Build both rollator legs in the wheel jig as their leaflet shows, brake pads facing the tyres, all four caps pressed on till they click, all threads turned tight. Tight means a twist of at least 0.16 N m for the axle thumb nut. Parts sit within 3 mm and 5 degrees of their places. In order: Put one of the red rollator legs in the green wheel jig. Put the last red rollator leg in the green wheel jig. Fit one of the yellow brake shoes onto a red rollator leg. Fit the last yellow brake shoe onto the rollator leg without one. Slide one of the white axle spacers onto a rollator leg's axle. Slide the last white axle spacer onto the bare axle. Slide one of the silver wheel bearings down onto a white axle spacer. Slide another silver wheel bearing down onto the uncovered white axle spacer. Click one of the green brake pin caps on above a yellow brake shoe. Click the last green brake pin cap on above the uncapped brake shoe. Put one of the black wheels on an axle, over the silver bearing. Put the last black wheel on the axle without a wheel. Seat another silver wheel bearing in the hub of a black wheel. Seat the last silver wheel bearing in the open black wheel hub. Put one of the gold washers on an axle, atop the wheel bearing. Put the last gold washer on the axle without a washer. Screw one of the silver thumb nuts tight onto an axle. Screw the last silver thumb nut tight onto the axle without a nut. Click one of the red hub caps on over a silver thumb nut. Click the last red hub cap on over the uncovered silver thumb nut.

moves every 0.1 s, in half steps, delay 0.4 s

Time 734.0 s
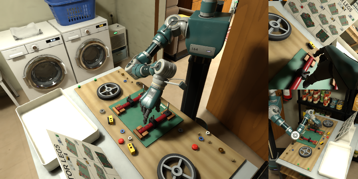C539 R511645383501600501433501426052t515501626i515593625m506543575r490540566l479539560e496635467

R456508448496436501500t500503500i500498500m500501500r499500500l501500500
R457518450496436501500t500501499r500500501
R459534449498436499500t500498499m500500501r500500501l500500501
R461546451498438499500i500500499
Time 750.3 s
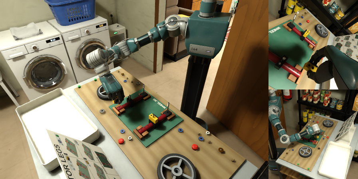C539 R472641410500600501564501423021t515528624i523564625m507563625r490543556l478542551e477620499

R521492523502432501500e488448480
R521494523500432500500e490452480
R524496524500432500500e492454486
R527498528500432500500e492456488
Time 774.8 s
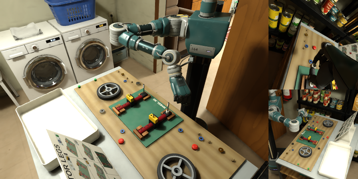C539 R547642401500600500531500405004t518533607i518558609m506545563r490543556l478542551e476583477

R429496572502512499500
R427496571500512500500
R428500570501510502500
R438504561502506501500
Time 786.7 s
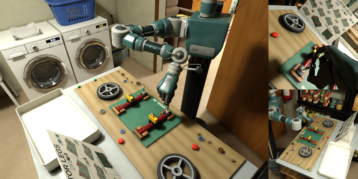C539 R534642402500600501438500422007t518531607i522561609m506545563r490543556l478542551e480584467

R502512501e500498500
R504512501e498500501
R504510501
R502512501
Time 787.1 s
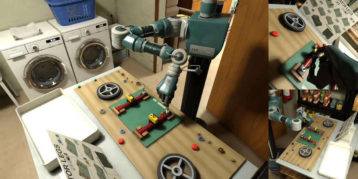C539 R534644403500600500438500422007t519531607i522561608m506545563r490543556l478542551e480585467

R502510501
R502510501
R504510501
R504512501
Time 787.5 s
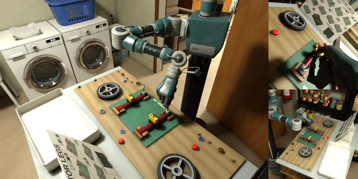C539 R534647403500600501438500422007t519531607i522561609m506545563r490543556l478542551e480585467

R502510501
R502510501
R502514501
R502516501
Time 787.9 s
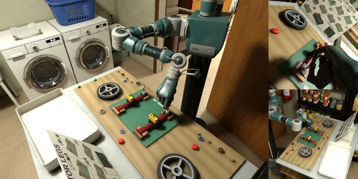C539 R534649403500600501438500422007t519531607i522561609m506545563r490543556l478542551e480587467

R502496499500500500500
hold
hold
Rt502511495
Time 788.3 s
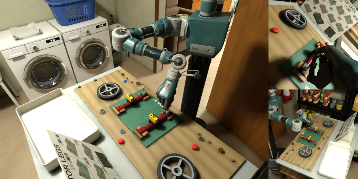C539 R534651403500600500438500422007t519531607i522561608m506545563r490543556l478542551e480588467

hold
hold
hold
R502502501
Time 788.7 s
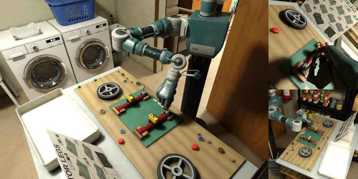C539 R534650403500600500438500422007t519531607i522561608m506545563r490543556l478542551e480588467

hold
R502502499
R504502499
R506504500
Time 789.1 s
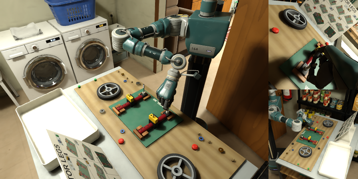C539 R534651402500600500438500422007t519531607i522561608m506545563r490543556l478542551e480588467

hold
R505502503
R505502503t503511495i499486491
R503504503
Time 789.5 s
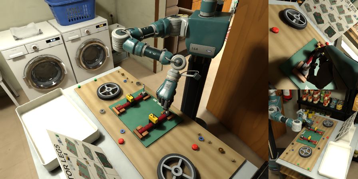C539 R533651402500600500438500422007t519531607i522561608m506545563r490543556l478542551e480589467

hold
R501502504i501487492
hold
R502502501
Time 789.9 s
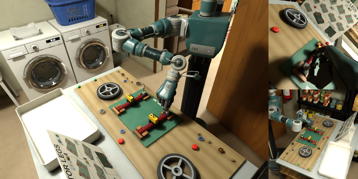C539 R534652403500600500438500422007t519531607i521561608m506545563r490543556l478542551e480589466

hold
hold
Rt500511495
hold
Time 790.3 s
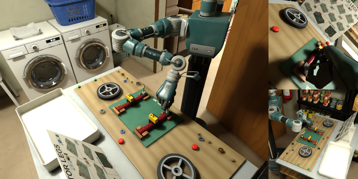C539 R534652403500600500438500422007t522530607i518561608m506545563r490543556l478542551e480589467

hold
hold
R504502499t499511494
R504504499
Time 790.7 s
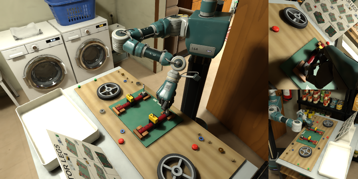C539 R534653403500600500438500422007t522530607i518561608m506545563r490543556l478542551e480589467

R502506499
R502508499
R502510499
R502510501
R502508501
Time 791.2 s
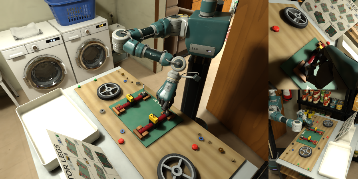C539 R534653402500600500438500422007t521530607i518561608m506545563r490543556l478542551e480590466

R502508501
R502510499
R502510499t498511494i503487492
R502508501
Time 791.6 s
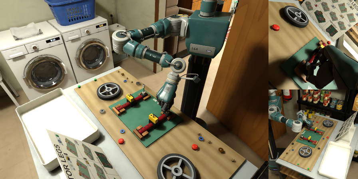C539 R534655402500600500438500422007t521530607i518561608m506545563r490543556l478542551e480591466

R502508501
R502510501
R502508501
hold
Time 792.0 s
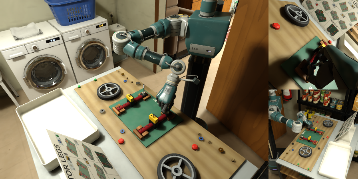C539 R534657402500600500438500422007t521530607i518561608m506545563r490543556l478542551e481592466

hold
Rt499506497i500491496
R502500501t500501499i500498499
R502498501t500499500i500501500
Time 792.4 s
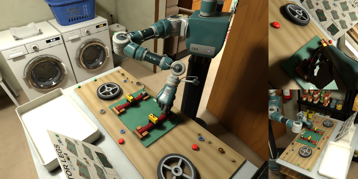C539 R534659402500600500438500422007t520531607i519561608m506545563r490543556l478542551e481593466

R502494501t500498500i501502500
R502482499t500497500i500502500
R502468499t500497500i500502500
R502446501t499493500i499508499m500499503r500499502l500499501e499464502
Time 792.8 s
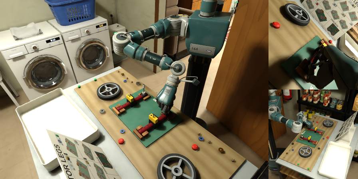C539 R534659402500600500438500422008t520530607i519561608m506545563r490543556l478542551e481593466

R498428501501498502500t497490500i498511499m500499507r500499504l501497503
R472432489501490502500t498493500m500498507r500497505l500498505
R442452479500480500500t498497499i498505500m500500506r500499506l500499503
R423474472499470498500m500500505r500500504l500500502
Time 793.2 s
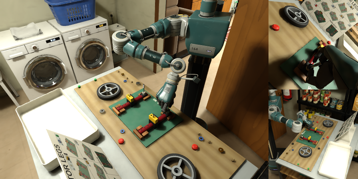C539 R534654402500600500438500422012t520527607i519564608m506545563r490543556l478542551e480592467

R420490473500464500500r500501504l501500502
R424500474500462500500r500500502
R430504474500462500500r500500502
R435508475500462500500r500499501l500500502e490500544
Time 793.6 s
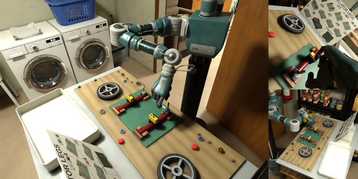C539 R525642399500600500446500416025t517519607i517574607m506543571r490540562l478539556e477584473

R437512476500462500500r500499501e493500533
R438514478498462501500l500500502e496506522
R438516478498460501500
R438520478500460500500
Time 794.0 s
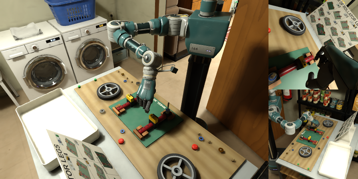C539 R511642394500600501468501405025t517519606i516575608m506543574r490541565l479539557e473584487

R436526479500462500500
R435534477498462501500
R438546478499462502500
R449556481499466502500
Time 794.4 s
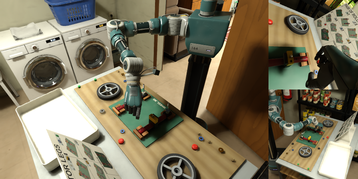C539 R495646388500600501500501400025t517519606i516575608m506543574r490540566l479539559e472585491

R463564488498474501500
R482556495498484501500
R494542500
R502520501501498502500
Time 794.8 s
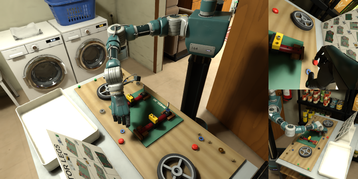C539 R481654383500600501527501404025t517519606i516575608m506543574r490540566l479539560e473590487

R502506501
hold
hold
R504510499t500502500i500497500
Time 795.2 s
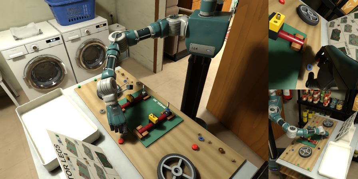C539 R477665382500600501536500407025t517519606i516575608m506543574r490540566l479539560e475598483

R504522499498500501500t500504500i500495500
R502526499e502510493
R502522499i500495500
R502514499i500495500
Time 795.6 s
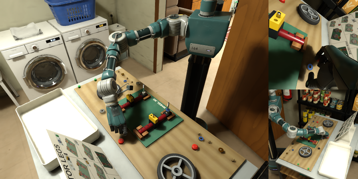C539 R477666382500600501536501407025t517519606i516575608m506543574r490540566l479539560e475599482

R502506499t501503500i501495500
R502502501i501495500
Rt501504500i501496500
Rt500504500i500496500
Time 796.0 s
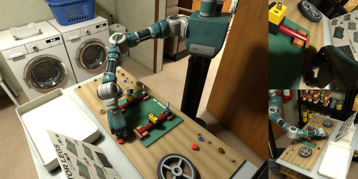C539 R477671381500600500536500407018t517523606i517569608m506543574r490540566l479539560e475600481

Ri500496501
Rt500504501i500496501
Rt500501500i500499500
Rt501506497i501495497m500500498r500501498l500500498
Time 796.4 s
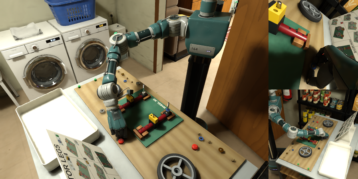C539 R477671381500600500536500407012t517527606i518563607m506543574r490540566l479539560e476601481

Rt501510495i502491494m500500497r500500497l501500497
Rt501511495i502489494m500500497
Rt500512495i502487494m500500497r500500497l501501497
R502500501m500500497r500500497
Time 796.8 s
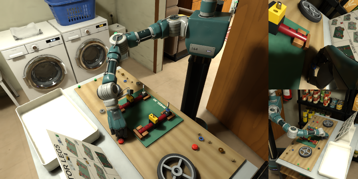C539 R477671381500600500536500407009t517528607i518561608m506543574r490540566l479539560e476601481

R503486503m500500497l500500498
R503466503m500500497r500500497l500500498
R507442509500502500500
R514426519500506500500m500500497r500501497l500501498
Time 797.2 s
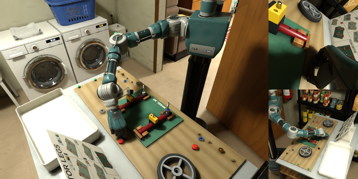C539 R477671381500600500536500407007t518530606i518561607m507543570r490540562l479540556e476601481

R524418539500508500500
R531420558500510500500e484454569
R538430575500510500500m500501498r499501498l500501498e487458580
R544442583502512499500
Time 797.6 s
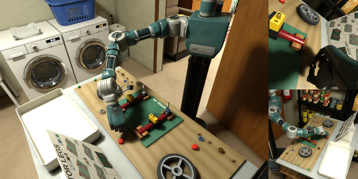C539 R477665382500600500536500407007t518531607i518562608m507543567r490540559l479540554e475598483

R548454590502512499500
R551466594502512499500i503486492m500501499r500502499
R552474595499512498500
R552480595499512498500
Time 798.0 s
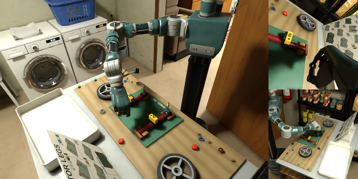C539 R483647395499600500528500404007t518531607i518562608m507544564r490541557l478541552e471589497

R553488597502512499500
R552494595502510499500
R547500586502508499500
R540506574502506499500
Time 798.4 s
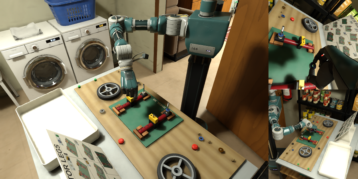C539 R494640415500600499519499402008t518531607i518562608m507545563r490543556l478541551e472586517

R529516550
R518522528
R510516512
hold
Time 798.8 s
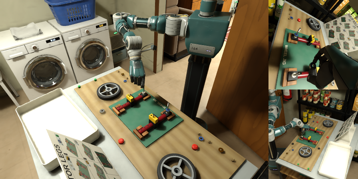C539 R503639435499600499512500401008t518531607i518562608m507545563r490543556l478541551e477587536

hold
hold
R500500500
hold
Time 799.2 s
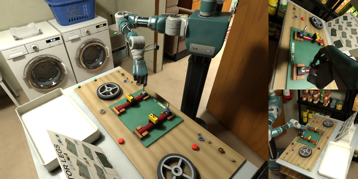C539 R506643440500600500511500401008t518531607i518562608m507545563r490543556l478541551e480588543

R500504500
R502508501
R502510501
R502510501t499510495
R502510499
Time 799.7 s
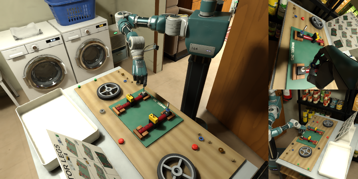C539 R506643440500600500511500401008t518531607i518562608m507545563r490543556l478541551e480588543

R504510499
R504510501
R502510501
R502510501
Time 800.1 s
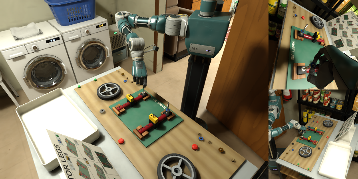C539 R506645440500600500511500401008t518531607i518562608m507545563r490543556l478541551e480588543

R502510501
R504510501
R504510501
R502510499
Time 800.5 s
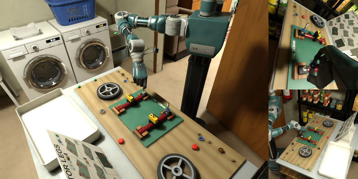C539 R506647440500600500511500401008t518531607i518562608m507545563r490543556l478541551e480588542

R502510499
R502510501
R502510501
R502510501
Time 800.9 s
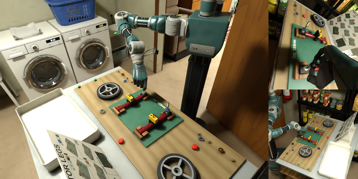C539 R506649440500600500511500401008t518531607i518562608m507545563r490543556l478541551e480589542

R504510501
R502512501
R502512501
R502510501
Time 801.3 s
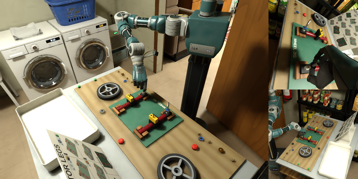C539 R506652440500600500511500401008t518531607i518562608m507545563r490543556l478541551e479589542

R504508499
R504510499
R502510501
R502510501
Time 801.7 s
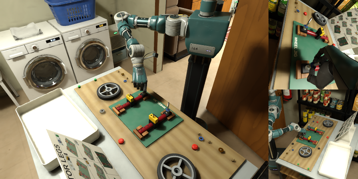C539 R506654440500600500511500401008t518531607i518562608m507545563r490543556l478541551e479589541

R502510501
R502510501
R502510501
R502508501
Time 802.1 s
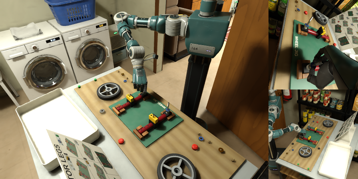C539 R506657440500600500511500401008t518531607i518561608m507545563r490543556l478541551e479589541

hold
hold
Rt499505498i501492496
R504502501t500501500i500499500
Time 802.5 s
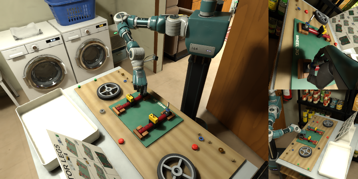C539 R506659440500600500511500401008t518531607i518562608m507545563r490543556l478541551e479589540

R502500501t500499500i500501500
R502496499t500498500i500502500
R502484499t500497501i500502500
R504470501t500496501i500503500
R504448501t499492500i499509500m500499504r500498504l500500502
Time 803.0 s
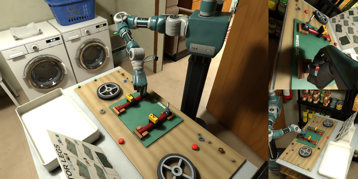C539 R506659440500600500511500401008t518531607i518562608m507545563r490543556l478541551e479590540

R501432502500502500500t499493500m500498507l500499503
R479434514500508500500i499506499m500499508r500498507l501498506
R457448531502514499500t499499499m500499507r500500504l500499503e529500552
R434468546500522500500m500500505r500500504
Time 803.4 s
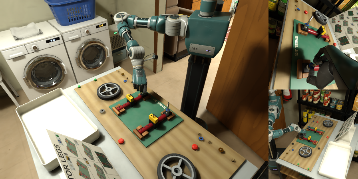C539 R506656440500600500511500401012t518528608i518564608m507545563r490543556l478541551e479589541

R424486553500528500500r500500502l500500502
R420496554500534500500r500500502
R423500551500536500500r500500502
R428502547500536500500l500500502
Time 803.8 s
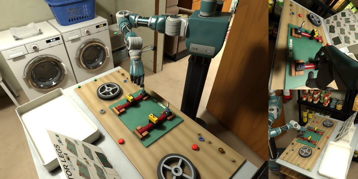C539 R501643443500600501506501400022t517521607i517572608m507544571r490541562l478540556e483588548

R432504544502536501500r500499501
R433504544502536501500r500499501
R435506543501536502500l501500501
R439506542500536500500
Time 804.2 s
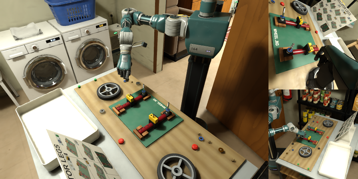C539 R484641454500600500482500402022t516521606i517573607m507543574r490541565l478540558e491587560

R439508540500536500500
R437508541501536502500
R437510541501536502500
R437514543501538502500
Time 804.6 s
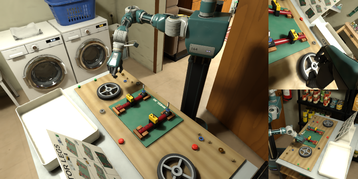C539 R469642464500600501457501410022t516521606i517573607m507543574r490540566l478540559e497586566

R435516543500538500500
R432520544500536500500
R428524545501536502500
R428534547501534502500
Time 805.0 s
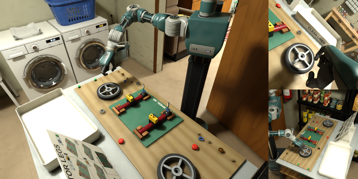C539 R455644473500600500435501424022t516521606i517573607m507543574r490540566l479540560e499585568

R432542546501532502500
R444550537501526502500
R461552525501518502500
R481546514502510499500
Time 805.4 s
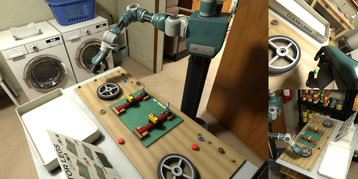C539 R440649482500600500416501445022t516521606i517573607m507543574r490540566l479540560e499584568

R495536505
R502520499
R502506499
hold
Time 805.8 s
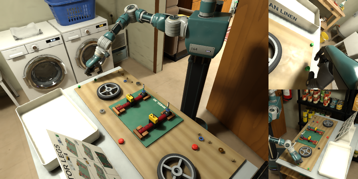C539 R427659490500600500408500462022t516521606i517573607m507543574r490540566l479540560e496585565

hold
hold
hold
R504510499t501505500i500495500
